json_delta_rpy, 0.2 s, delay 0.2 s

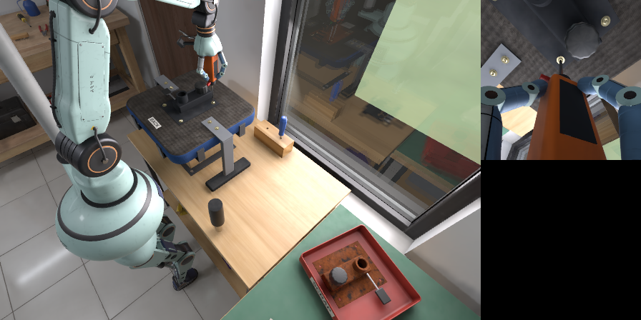R 465 104 377, 0 0 -100, 95 30 0, 38, tips 0 -24 145, 25 15 146, -27 6 146. Base. Camera 13 -590 916, 40 46 -79, 76 -65 0

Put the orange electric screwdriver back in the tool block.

{"arm": {"position": {"x": 0.0, "y": -0.1, "z": 0.4}, "rotation": {"roll": 0.0, "pitch": 0.0, "yaw": 0.2}, "grip": 0.16, "index": {"index_x": 3.5, "index_y": -5.6, "index_z": 1.5}, "middle": {"middle_x": 2.8, "middle_y": 4.0, "middle_z": -0.4}}}
